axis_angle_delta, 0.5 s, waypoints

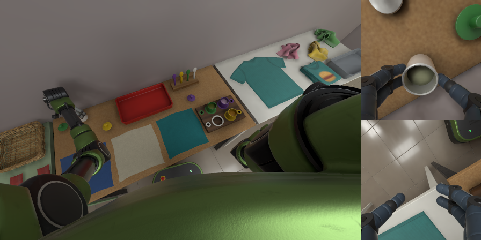R 223 -656 164, 0 -1 -100, 32 95 0, 50, tips 0 -34 146, 12 33 147, -12 33 147. L 615 509 58, 0 0 -100, 51 86 0, 47, tips 0 32 145, 12 -31 146, -12 -33 146. Base. Camera 92 -15 795, 40 -10 -91, -25 -97 0

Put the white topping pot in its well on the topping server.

right position: 0.0 -0.1 -0.1; gripper: 5.0; thumb: 0.0 0.0 0.0; index: 0.0 0.0 0.0; middle: 0.0 0.0 0.0
left position: 0.0 0.0 3.1; rotation: -0.79 -0.61 0.00 0.3; gripper: 3.3; thumb: 0.0 -1.7 -0.4; index: 0.0 1.3 -0.3; middle: 0.0 1.5 -0.3
base: 0.0 0.0 0.0
